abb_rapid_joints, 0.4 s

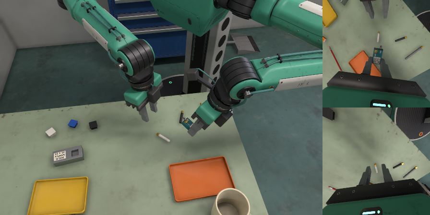R joints 96 -11 -93 70 99 -81 -16, 535 234 85, -2 12 -99, -99 -12 1, 33. L joints 117 82 -112 120 99 -71 127, 503 383 113, 25 -28 -93, -97 -4 -25, 24. Torso joints 557. Camera 859 589 717, -45 -42 -79, -67 74 -2
T_ROB_R: MoveAbsJ [95.7,-10.6,-93.1,70.5,99.0,-81.0,-16.2], vmax, fine, tool0;
T_ROB_R: g_MoveTo 32.9;
T_ROB_L: MoveAbsJ [116.8,82.0,-112.0,119.5,99.3,-70.6,126.7], vmax, fine, tool0;
T_ROB_L: g_MoveTo 24.1;
Set_torso [556.8];

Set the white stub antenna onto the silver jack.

T_ROB_R: MoveAbsJ [94.0,-15.5,-93.4,64.2,98.0,-80.6,-17.6], vmax, fine, tool0;
T_ROB_L: MoveAbsJ [115.8,84.3,-105.5,112.6,117.2,-62.0,94.8], vmax, fine, tool0;
T_ROB_L: g_MoveTo 1.4;
